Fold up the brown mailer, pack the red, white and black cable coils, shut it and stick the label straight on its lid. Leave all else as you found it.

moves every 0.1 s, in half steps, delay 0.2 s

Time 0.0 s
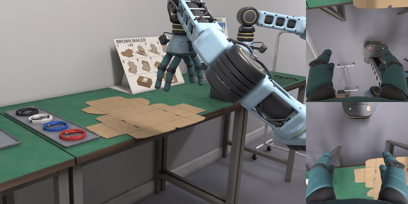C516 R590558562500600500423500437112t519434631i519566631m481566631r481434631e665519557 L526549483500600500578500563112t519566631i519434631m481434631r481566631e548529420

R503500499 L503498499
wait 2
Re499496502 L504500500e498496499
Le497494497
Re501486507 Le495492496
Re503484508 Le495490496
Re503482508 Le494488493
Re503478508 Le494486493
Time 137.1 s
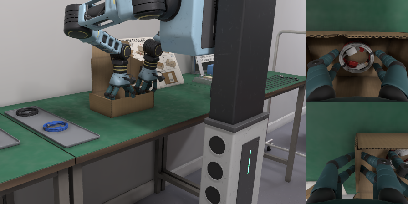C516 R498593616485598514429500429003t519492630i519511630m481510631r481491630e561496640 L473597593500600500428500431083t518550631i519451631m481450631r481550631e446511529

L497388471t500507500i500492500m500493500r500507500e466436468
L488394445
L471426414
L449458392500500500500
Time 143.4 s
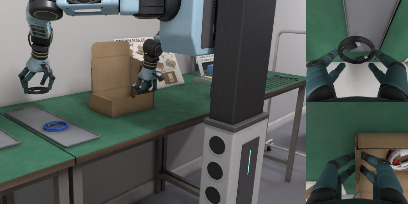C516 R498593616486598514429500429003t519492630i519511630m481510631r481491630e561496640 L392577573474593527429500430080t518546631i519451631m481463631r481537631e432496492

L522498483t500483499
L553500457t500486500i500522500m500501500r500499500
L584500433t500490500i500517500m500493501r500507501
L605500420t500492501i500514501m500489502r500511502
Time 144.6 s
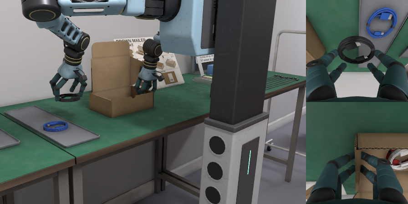C516 R498593616486598514429500429003t519492630i519511630m481510631r481491630e561497640 L432577552473592527429500430079t518545631i519450631m481471630r481529630e436495468

L616500576t500490500i500518500m500493501r500507501
L609498591t500492500i500515500m500489501r500511501
L607498597t500494500i500512500m500489501r500511501
L605498598t500495501i500511501m500491501r500509501e508516653
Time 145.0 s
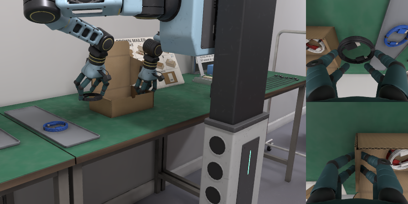C516 R498593616486598514429500429003t519492630i519511630m481510631r481491630e561497640 L451578562474593527429500430080t518546631i519450631m481470631r481530631e433497485

L595498605i500510501m500493501r500507501
L578500615t500492500i500515500m500501500r500499500
L557512619t500487500i500521500m500509499r500491499
L536530617t500482499i500528499m500516498r500484498
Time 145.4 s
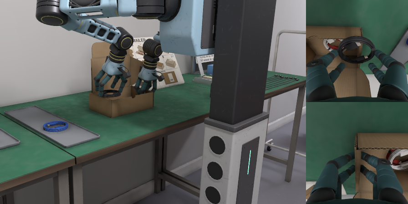C516 R498593616485598514429500429003t519492630i519511630m481510631r481491630e561497640 L467578582473593527429500430080t518547631i519451631m481463631r481537631e435500509

L520552593i500528498m500514498r500486498
L509572558t500484499i500525499m500507499r500493499
L502570527t500488500i500520500m500496501r500504501
L499554508t500491500i500516500m500490501r500510501
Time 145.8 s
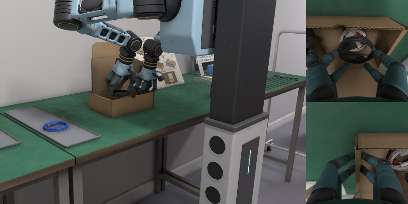C516 R498593616485598514429500429003t519492630i519511630m481510631r481491630e561497640 L470585595474593526429500430079t518546631i519451631m481477630r481523630e442506524

L498532499t500495500i500508500m500496500r500504500
Lt500499500i500501500m500504499r500496499
Lt500502500i500498500m500504499r500496499
Lt500504500i500497500m500501499r500499499
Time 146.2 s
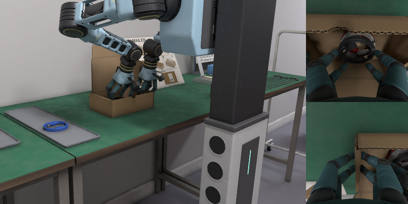C516 R498593616485598514429500429003t519492630i519511630m481510631r481491630e561496640 L470592597474593527429500430082t518547631i519449630m481473630r481527630e443510525

Lt500510500i500491500m500485500r500515500
Lt500513500i500487500m500473501r500527501
Lt500507500i500493500
Lt500498500i500501500
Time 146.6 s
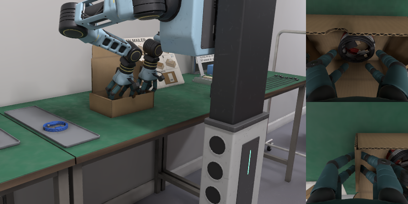C516 R498593616485598514429500429003t519492630i519511630m481510631r481491630e561497640 L470592597474593527428500430098t518556631i519442631m481463631r481537631e443510525

Li500508500m500492500r500508500
hold
Li500504500
hold
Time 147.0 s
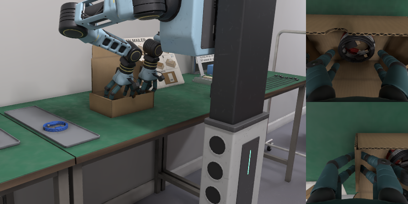C516 R498593616485598514429500429003t519492630i519511630m481510631r481491630e561497640 L470592597474593527428500430094t518554631i519445631m481447631r481553631e443510525

hold
hold
hold
L499500497
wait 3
L505454493t500493500i500507500m500506500r500494500e492470499
L509410489501498498500t500487500i500513500m500512500r500488500
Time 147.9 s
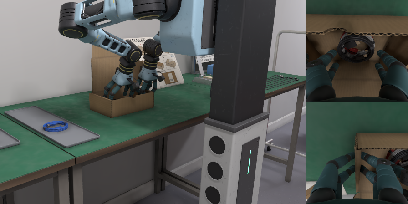C516 R498593616485598514429500429003t519492630i519511630m481510631r481491630e561497640 L470592596474593527428500430092t518554631i519446631m481446631r481554631e443510525

L515384480501484492500t500487500i500513500m500512500r500488500
L516382472503466482500t500488500i500513500m500512500r500488500
L517400470504450474500t500488500i500512500m500512500r500488500
L512416470504440469500t500488500i500512500m500512500r500488500
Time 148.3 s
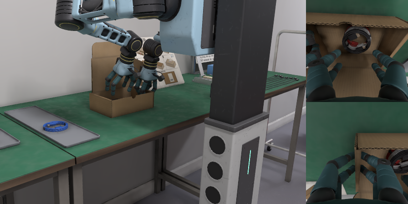C516 R498593616485598514429500429003t519492630i519511630m481510631r481491630e561496640 L472575594477594526436506423062t518539631i519460631m481459631r481541631e440503522

L509430473505434467500t500488500i500512500m500512500r500488500
L506436476507430468500t500488500i500512500m500512500r500488500e486488470
L502432479508428471500t500495500i500511500m500512500r500488500e487482473
L498424484509428473500t500495500i500505500m500505500r500495500
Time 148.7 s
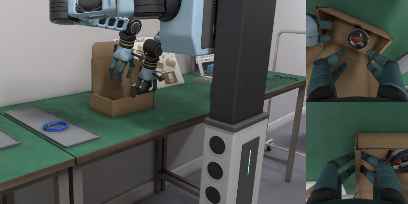C516 R498593616485598514429500429003t519492630i519511630m481510631r481491630e561496640 L474565590484596523464516408038t518526631i519472631m481471631r481529631e438501517

L490412492511428479500t500497500i500505500m500506500r500494500
L481402499514428482500t500497499i500503499m500504499r500496499
L470392509519428486500t500492498i500511497m500512497r500488497
L460388518520428489500t500497500i500504499m500505499r500495499
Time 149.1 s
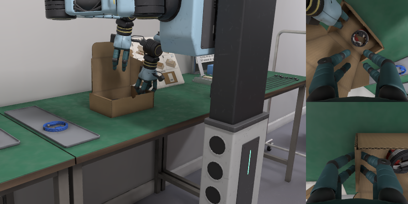C516 R498593616485598514429500429003t519492630i519511630m481510631r481491630e561497640 L472552588487596523506524403026t518521631i519479631m481478631r481522631e436497513

L451386529519428491500t500493498i500510497m500510497r500490497
L444390542518428492500t500504501i500496501m500496501r500504501
L434404559513432495500i500495502e515454537
L427426571507440499500t500503501i500495502m500495502r500505502e523458553
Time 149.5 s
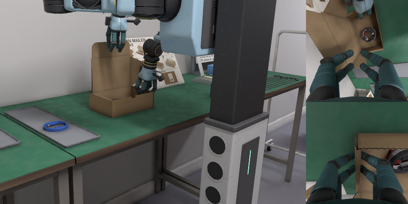C516 R498593616485598514429500429003t519492630i519511630m481510631r481491630e561497640 L465534593483595527545532416013t518515629i519487629m481487629r481514629e436491513

L440468562504460500500t500500501e518482544
L458508543t500496501i500504501m500503501r500497501e512502529
L478542521501492503500m500504500r500496500
L491560507501498503500t500495500i500504500m500505500r500495500
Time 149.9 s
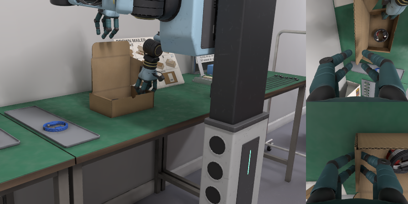C516 R498593616485598514429500429003t519492630i519511630m481510631r481491630e561496640 L455526603478594525565533432020t518518631i519482631m481482631r481518631e438487519

L497556501t500498499m500502499r500498499
L501546498t500495498i500507497m500507498r500493498
Lt500495500i500505500m500504500r500496500
L502514496t500496501
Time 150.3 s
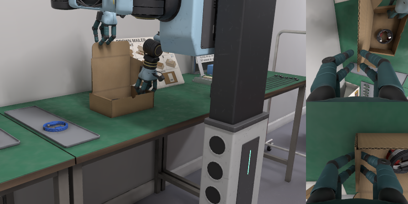C516 R498593616485598514429500429003t519492630i519511630m481510631r481491630e561496640 L453535604476594525566534433009t518512630i519488630m481488630r481512630e438491520

Lt500497501i500502501m500502501r500498501
Lt500495501i500504501m500503501r500497501
Lt500499500i500505500m500504500r500496500
Li500500499m500501500r500495500
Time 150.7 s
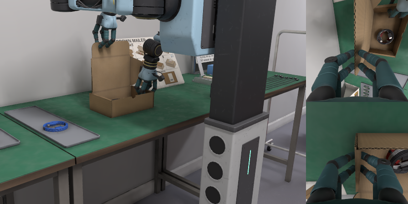C516 R498593616485598514429500429003t519492630i519511630m481510631r481491630e561496640 L453537604476594525566534433002t518509632i519490631m481490631r481510631e438492519

Lt500495498i500506498m500505498r500496499
Lt500489495i500514493m500513494r500488494
Lt500484493i500522489m500521489r500481489
Lt500484492i500523487m500523487r500479488
hold
L501498498i500523487r500481489
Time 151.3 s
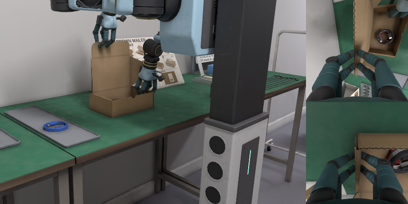C516 R498593616485598514429500429003t519492630i519511630m481510631r481491630e561496640 L453537604476594525566534433000t518506631i519492631m481492631r481506630e438492520

hold
hold
L512502486514500514500
L524506473529498529500
L532516464541498541500
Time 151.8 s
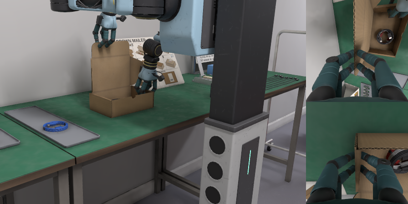C516 R498593616485598514429500429003t519492630i519511630m481510631r481491630e561496640 L454537604475593526565536433000t518506631i519492631m481492631r481506630e438492519

L536526461549498549500
L535538463551500549500
L531550467552500552500e501538498
L523558475553500550500e508548512
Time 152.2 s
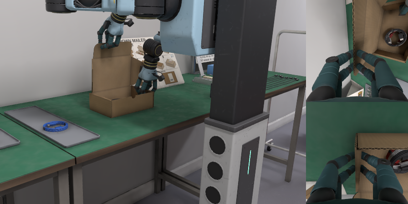C516 R498593616485598514429500429003t519492630i519511630m481510631r481491630e560497640 L458538599454575547552566446000t518504630i519491631m481491631r481504629e436494514

L517564481553500550500e515554526
L512564488553500550500e520562534
L508560490550500547500e527564539
L508550492543500542500i500523488m500523489r500483490
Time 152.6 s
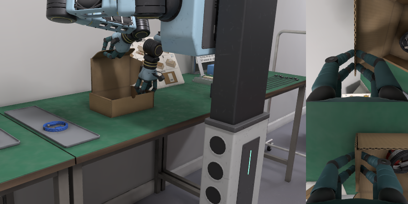C516 R498593616485598514429500429003t519492630i519511630m481510631r481491630e560497640 L461547596435538566527592473000t518504630i519491631m481490631r481504629e437501516

L505540493536500534500
L504526495e518542514
L502516496511500511500
Lm500522488r500481488
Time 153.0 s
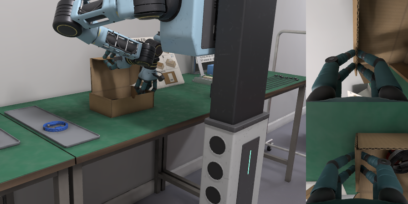C516 R498593616485598514429500429003t519492630i519511630m481510631r481491630e561497640 L462552596431515571510599490000t518504630i519491631m481491631r481504630e441510521

hold
L501504498500500500500
hold
Lt500486492m500521489
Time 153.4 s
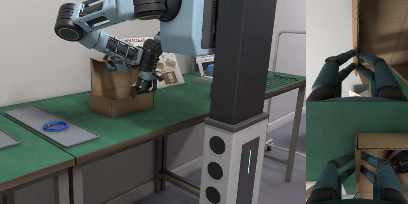C516 R498593616485598514429500429003t519492630i519511630m481510631r481491630e561497640 L462552596431512571508599492000t518504630i519491631m481491631r481504630e442512521

Rt500517492i501470482m501466476r501532476
Rt500509496i500484492m500481490r500518490 L501498498490500492500t500493496i500512495m500511495r500490494
Rt500500499i500500499m500500501r500500501 L505486493477500477500t500500501i500501500m500501500r500501500
Rt500498500i500502500m500502500r500498500 L506472492462500462500t500502500i500498500m500498500r500502500
Rt500496500i500504500m500504500r500496500 L506460492453500452500t500504500i500496500m500496500r500504500e472446462
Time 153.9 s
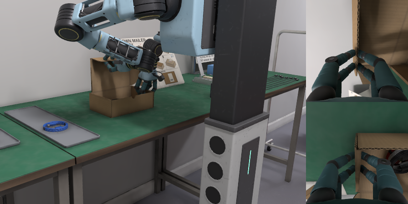C516 R498593616485598514429500429005t519491631i519512630m481511631r481491630e561497640 L462552595431517571512599488000t518505631i519490631m481490631r481506630e441511520

Rt500489500i500510500m500510499r500489499 L512446486448500448500t500512499i500490499m500490499r500510500
Rt500476500i500525500m500524499r500476500 L529434471447500445500t500524500i500477499m500476499r500523501
R502480496498500499500i500521500 L537438459446506447500t500525500i500471498m500469498r500525501
R502444494497502497500i500513500m500514500 L531452452445514449500i500482499m500481499
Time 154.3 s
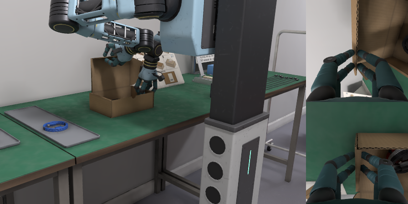C516 R498593616485598514429500429019t519484631i519518631m481518631r481484630e561496640 L463547594438548562534588466014t518513631i519484631m481483631r481511630e437502515

R519416491492510494500r500493500 L510472450446522454500t500508500i500494500m500495500r500511500
R550410484484520491500t500498500 L489486448447530456500e481470425
R573420496479532493500 L461500443452534460500
R588434528476542494500 L437514433454536464500
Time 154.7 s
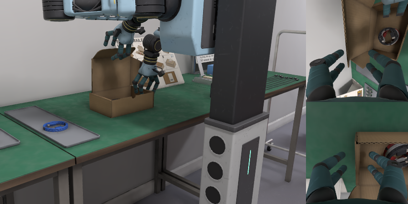C516 R501583615488599511426499432054t519465631i519535631m481535631r481466631e565491642 L466541585463582544551558436055t518535631i519464631m481463631r481534631e434497506

R585446557476550496500 L417528424460536470500
R577452571476556496500e622488503 L407540420465536475500
R547450574477560499500e597488497 L400550422470540479500
R505442571478562500500e547486496 L399556425471544481500
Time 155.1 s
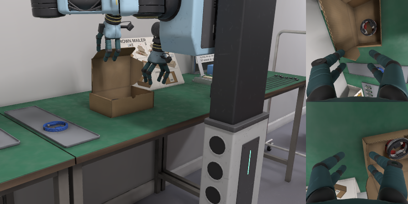C516 R512574620491600502414493450054t519465631i519535631m481535631r481465631e585488644 L457544575483594530545534418054t518535631i519465631m481464631r481534631e432496488

R463436573480560502500e505486498 L401556450476550484500
R434436576483554504500 L410550493485556485500
R419444581488544504500 L415538538493556486500
R409456583490532502500 L417526574498550488500
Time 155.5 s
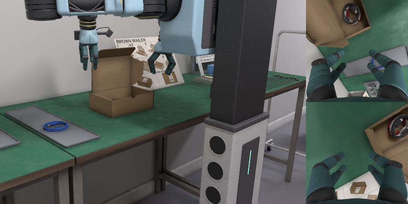C516 R511564633489599492402488485054t519465631i519535631m481535631r481465631e590486644 L440554565502599516522515404054t518535631i519465631m481465631r481534631e434498480

R401470565494522504500 L435514599500536494500
R392482531e397498492 L468506612501522498500e503506623
R398492495 L505500608502510501500e510502612
R417496465 L535498588e512498592
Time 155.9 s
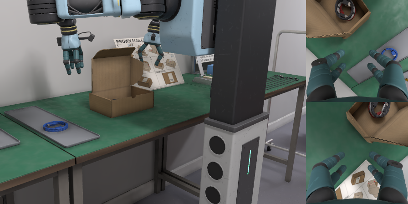C516 R498558644487599489401487500054t519465631i519535631m481535631r481465631e577485644 L429558576511598513502513401054t518535631i519465631m481465631r481535631e433500495

R445498460 L542496561
R470498468 L534496534
hold
hold
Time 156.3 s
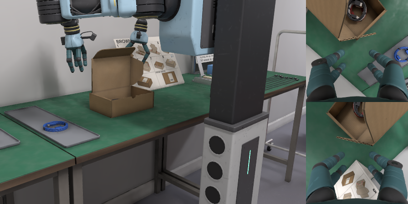C516 R485558640486598489401487502054t519465631i519535631m481535631r481465631e566484642 L433558590511598513499513401054t518535631i519465631m481465631r481535631e434500506

hold
hold
hold
hold
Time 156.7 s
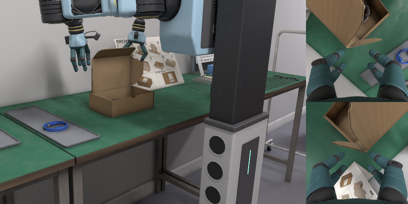C516 R483558639486598490401486502054t519465631i519535631m481535631r481465631e566485642 L434557591511598514499514401054t518535631i519465631m481465631r481535631e434500507

R497498475 L524498504
R491498453 L548498509
R489500439 L565500510
R493504434 L568504504
R513518432 L567518485
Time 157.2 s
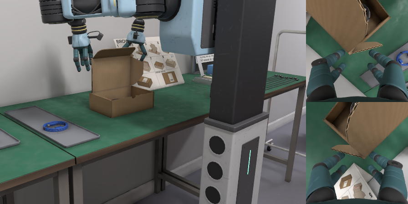C516 R482558634486598490401486502054t519465631i519535631m481535631r481465631e565484641 L440557592511598514499514401054t518535631i519465631m481465631r481535631e435500508

R535534432 L567534465500500500500
R546550441e513510505 L558550455
R544560451e511514505 L549560455
R536566465t500501500e501522503 L535568463
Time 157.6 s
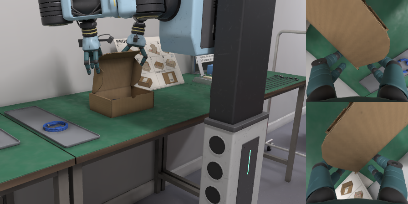C516 R485562624486598490401486502055t518464631i519536631m481535631r481465631e566485642 L450562589510598514499514401055t518535631i519465631m481465631r481535631e434503505

R528568475e499524502 L522566474500504500500t500503500i500497500m500497500r500504500
R520552484i500498500 L494534500497522503500e504508512
Rt500502500i500497500 L470498524492542508500t501503500r500503500e506490542
R506514496501498498500 L466480546490558513500t500501500m500499500e512478570
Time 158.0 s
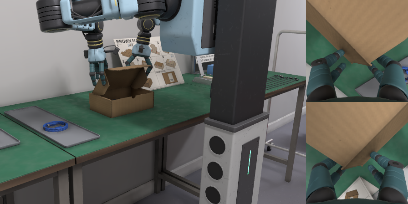C516 R490572619485598490401485502058t518464631i519538631m481535631r481465631e566487642 L453572584510599513496514401059t518538631i519463631m481463631r481537631e435506502

Rt500503501i500495501 L475480559490564518500
L495488565492568518500t500499500
R502500501501500498500i500494501 L511498567493568517500
Rt501503500 L527518565494570515500
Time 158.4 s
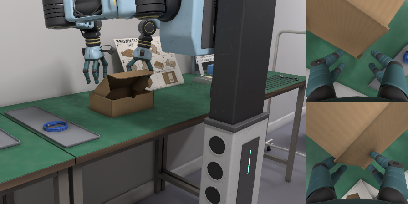C516 R491574618486598489401486501057t518464632i519538631m481535631r481465631e566488642 L449569593506600505462507408061t519539631i519462631m481462631r481538631e437504514

R502494501t501499499i500497500m500503500r500497500 L537536561494566510500
R511460505503498499500 L538540540497548507500
R520422504507492499500t500498499 L530532517
R526402485520478498500 L520520498501512503500
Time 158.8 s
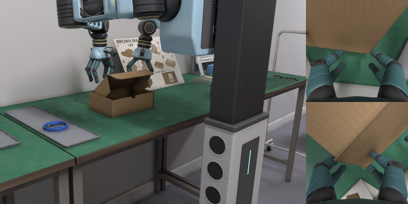C516 R491572619486598490401486501058t519464631i519538631m481537631r481464631e567487642 L453574603501600500432501427060t519538631i519462631m481462631r481538631e444505527

R529408456532462496500i500499500 L513512490
R530436424540452497500i500502500e473440482 L508510490
R530466398542446498500t500499500e446446473
R525486376539448499500e420452463
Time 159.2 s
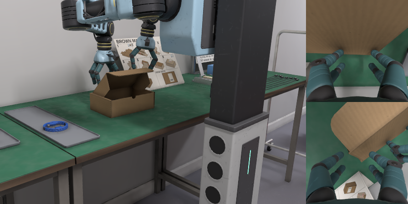C516 R496558614487599501402488483057t519463631i519536631m481538631r481463631e569479641 L455576603499600500428499431061t518539631i519462631m481462631r481538631e444506528

R517496366534450501500
R501502362532448500500i500501500 Lt501498501
R486508366532446502500
R471528386528448505500
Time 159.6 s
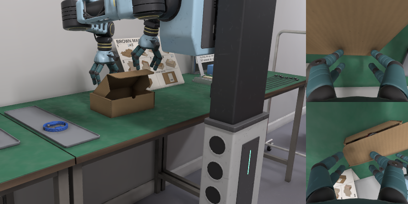C516 R498557595484597518411494454059t519462631i519537631m481538631r481463631e555472634 L455576603499600500428499431061t518539631i519462631m481462631r481538631e444506528

R467546413523454507500
R475542446514468508500 Lt501498500
R487526473
hold
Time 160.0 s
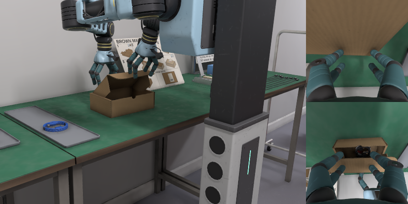C516 R493563579475593527427501431060t519462631i519538631m481538631r481463631e538474623 L455576602499600500428499431060t519538631i519462631m481462631r481538631e444506528

hold
Lt500498500
hold
hold
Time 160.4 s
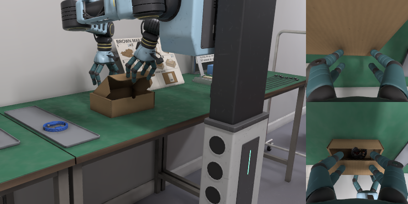C516 R492564578474593527428500430060t519462631i519538631m481538631r481462631e536474622 L455576602500600500428500431060t519538631i519462631m481462631r481538631e444506528

hold
R500500500
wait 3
R498516499500504500500r500499501 Lt500498499
R495532502500506500500e486516492
R491542505
R489544511 Lt500499500
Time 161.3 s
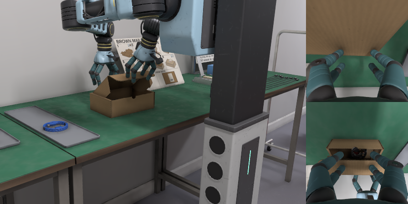C516 R492565578474593527428500431060t519462631i519538631m481538631r481462631e535476621 L455576602500600500428500431060t519538631i519462631m481462631r481538631e444506528

R487540516
R483538521r500501500
R479532524 Lt500501501
R478530526 L503500499
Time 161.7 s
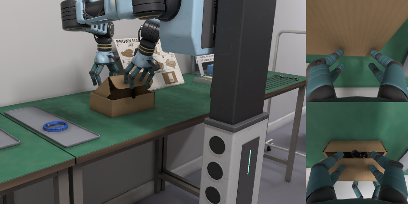C516 R489572580475593528427501432060t519462631i519538631m481538631r481461631e534479621 L456577602500600500428500430059t519536631i519462631m481462631r481538631e444506528

R487534516r500501500 L511506494501502503500
R498544504 L520512489505506504500t500501500
R507544494 L521516487507506505500t500501500
R511538489 L519516486507504505500
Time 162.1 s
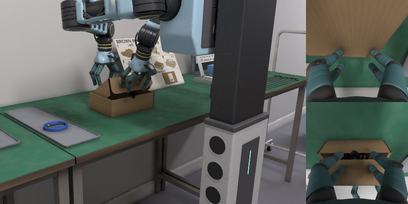C516 R487578583475593527427500432060t519462631i519538631m481538631r481462631e533483621 L457577602499600501427500431060t518538631i519462631m481462631r481538631e444506527

R510524491m500500501
R507512494 L510510491
hold
Rr500501499 Lt502499500
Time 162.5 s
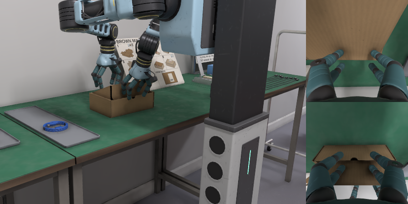C516 R488583582475593527427500432060t519462631i519538631m481538631r481462631e532486620 L458578601497600504426500433061t518539631i519462631m481462631r481538631e443507526

hold
hold
R517488490t500498500i500503500m500503500r500497500e502488501 L507512494503500503500
R530480480m500504500e501484498 L510518491505498504500
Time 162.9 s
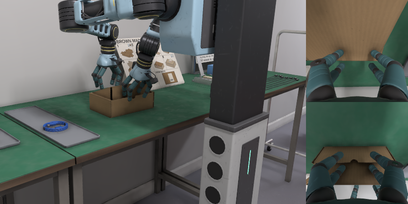C516 R489583581475593527427500432060t519462631i519538631m481538632r481463631e531486620 L458579601496600504426500433061t518539631i519462631m481462631r481538631e443507526

R530480480m500504499 L510524491507498505500
Rm500502499 L510524491507498505500t501499500
R509494493m500500499 L508522492
Rm500499500 L505520493t500498500
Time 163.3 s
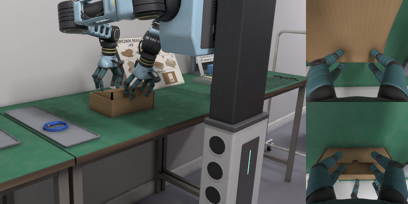C516 R492581579475593527427500432064t519460631i519540631m481541631r481460631e532484620 L459581600494600506426500432061t519539631i519462631m481462631r481538631e443508524

L503514497502500501500
Li500501500
hold
L501504498
